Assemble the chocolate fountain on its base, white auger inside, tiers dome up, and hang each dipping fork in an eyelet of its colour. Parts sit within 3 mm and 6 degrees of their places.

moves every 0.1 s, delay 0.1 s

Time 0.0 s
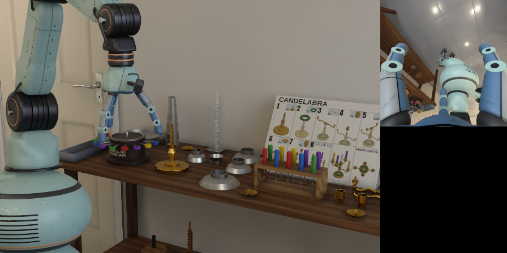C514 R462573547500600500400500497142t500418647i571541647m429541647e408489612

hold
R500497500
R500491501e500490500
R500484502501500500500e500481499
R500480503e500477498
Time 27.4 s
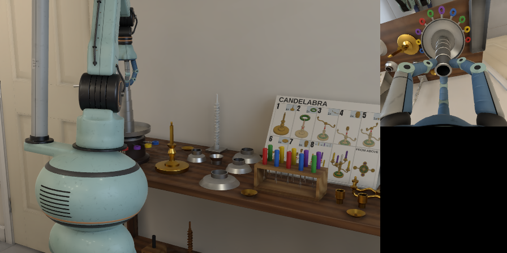C514 R438578755500600501473499596027t500477645i518510645m482511645e438481675

R500501500t500514493i483488489m514492493
R500500500t500505498i494496497m505497498
Rt500499500i501500500m499501500
Rt500497500i503501500m497502500
Rt500497500i502501500
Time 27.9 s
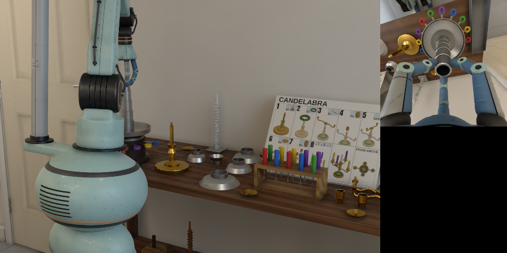C514 R438578755500600500473500596031t500476645i520511645m481512645e438481675

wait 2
Rt500501500
R500499500t500501500
R500497500
R501493499t500495500i506504500m494503500
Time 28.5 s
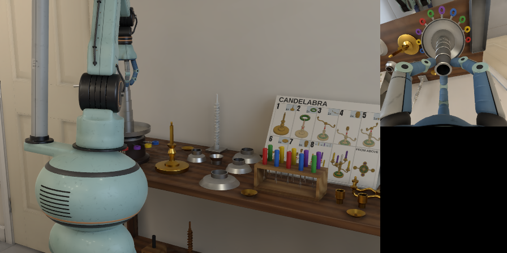C514 R438578755500600500473500596034t500474645i522512645m479513645e438481675

R506483493t500484501i515509501m485508501
R514476486t500484501i515509501m485508501
R526482475t500489501
R536494467
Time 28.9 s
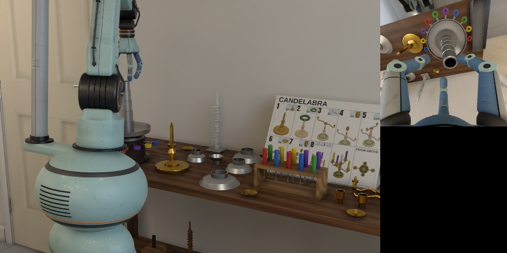C514 R442570750500600501473499596064t500459646i535520646m466520646e439479670

R540505465500501500500t500498500
R540513466
R539519467
R538523468
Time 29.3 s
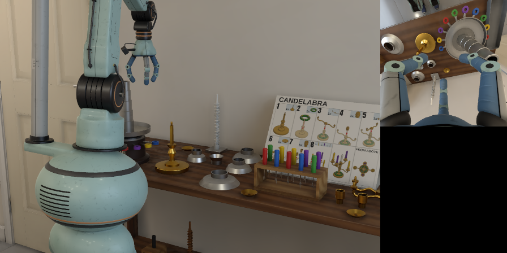C514 R458572737499600501474499597070t500456646i537521646m463521646e440476658

R538525470499501499500
R538528470
R537531471
R536532472
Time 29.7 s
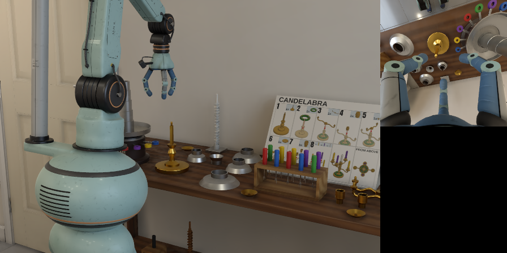C514 R477585722499600501475499597070t500456646i537521646m463521646e441476657

R535533473
R535534473500501499500
R535535474
R534536475
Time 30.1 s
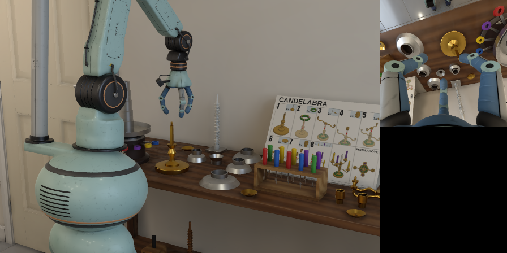C514 R492599710499600501475499597070t500456646i537521646m463521646e447478662

R534537475499501499500
R534538475
R533539476
R533539477
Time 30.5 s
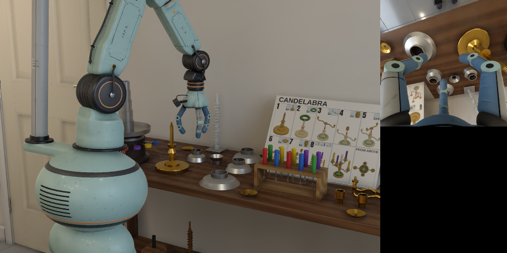C514 R505613700499600500476499597070t500456646i537521646m463521646e461483669

R532539478
R530540478500501499500
R527537481
R522529485
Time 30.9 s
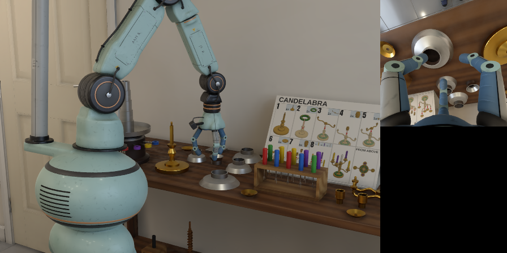C514 R521632689499600501477499597070t500456646i537521646m463521646e480493673

R513519490
R506510496
R502504499
hold
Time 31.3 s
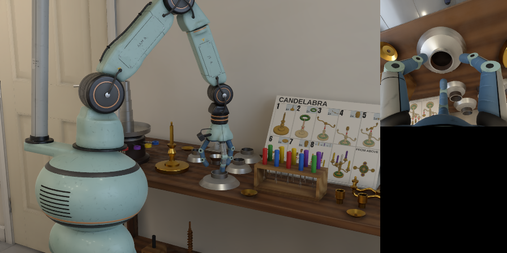C514 R526640686500600500477500597070t500456646i537521646m463521646e489499673

hold
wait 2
R501501499
R501504498t500506500i495497500m505497500
R501509498t500501500i499499500m501499500
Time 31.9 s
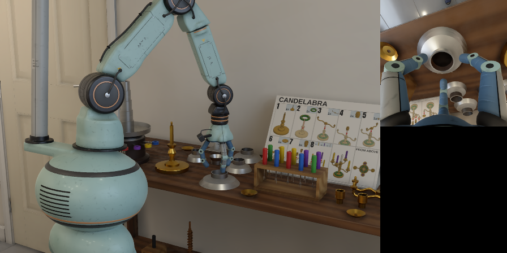C514 R526640685500600500477500597070t500456646i537521646m463521646e489500673

R501513499t500506499i493496499m507496499
R501511500t500505500i496498500m504498500
R500507500
Rt500504501i497498501m503498501
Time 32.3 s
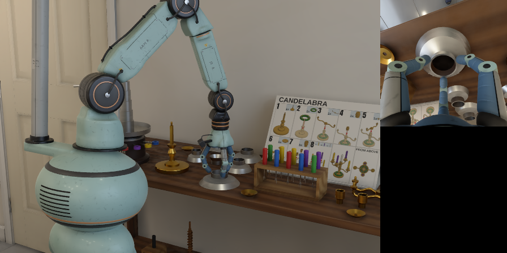C514 R527645685500600500477500597057t500463646i532518646m468518646e492503674

Rt500502500i498499500m502499500
Rt500507498i492495498m509495498
Rt500512496i486492495m515492495
Rt500513496i484491494m516491494
hold
R500498500i485491495
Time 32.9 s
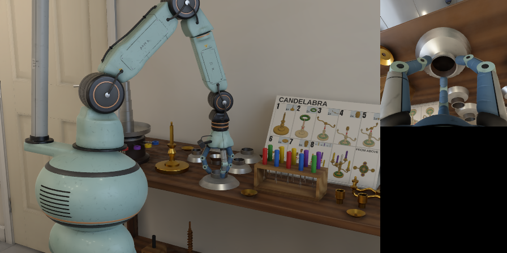C514 R526645685500600500477500597053t500465646i530518646m471517646e493503674

R500496500m514491495
R499487501
R496473504
R492461508
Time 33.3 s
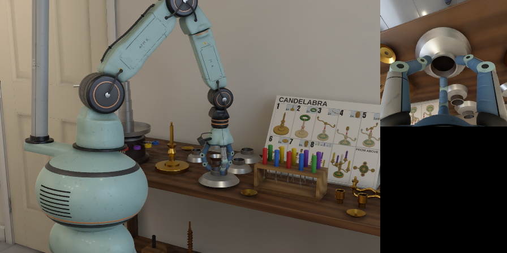C514 R526643685500600500477500597053t500465646i530518646m471517646e491502674

R486454512
R482452516
R480453518500499501500
R478453519
